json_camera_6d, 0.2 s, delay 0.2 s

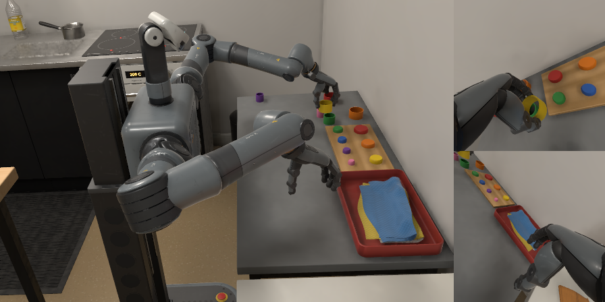R 206 83 1105, 6 86 51, 95 -21 25, 79, tips 16 -1 124, 28 95 125, 6 95 124, -17 95 121. L 369 -180 1664, 6 86 51, -95 21 -24, 42, tips 17 -16 124, 26 -75 125, 6 -74 125, -14 -42 56. Base. Camera 829, -7 -86 -51
{"right": {"position": [0.206, 0.083, 1.105], "rotation": [-0.318, -0.473, 0.822, 0.946, -0.209, 0.246], "gripper": 0.079, "thumb": [0.016, -0.001, 0.124], "index": [0.028, 0.095, 0.125], "middle": [0.006, 0.095, 0.124], "ring": [-0.017, 0.095, 0.121]}, "left": {"position": [0.369, -0.180, 1.664], "rotation": [0.313, 0.471, -0.825, -0.948, 0.207, -0.241], "gripper": 0.042, "thumb": [0.017, -0.016, 0.124], "index": [0.026, -0.075, 0.125], "middle": [0.006, -0.074, 0.125], "ring": [-0.014, -0.042, 0.056]}, "base": [0.000, 0.000, 0.000]}

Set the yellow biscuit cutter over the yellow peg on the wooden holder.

{"right": {"position": [0.207, 0.083, 1.105], "rotation": [-0.318, -0.473, 0.821, 0.946, -0.209, 0.246], "gripper": 0.079, "thumb": [0.016, 0.000, 0.124], "index": [0.028, 0.095, 0.125], "middle": [0.006, 0.095, 0.124], "ring": [-0.017, 0.095, 0.121]}, "left": {"position": [0.404, -0.141, 1.599], "rotation": [0.259, 0.479, -0.839, -0.964, 0.186, -0.191], "gripper": 0.028, "thumb": [0.018, -0.026, 0.123], "index": [0.025, -0.069, 0.124], "middle": [0.006, -0.069, 0.123], "ring": [-0.013, -0.042, 0.056]}, "base": [0.000, 0.000, 0.000]}
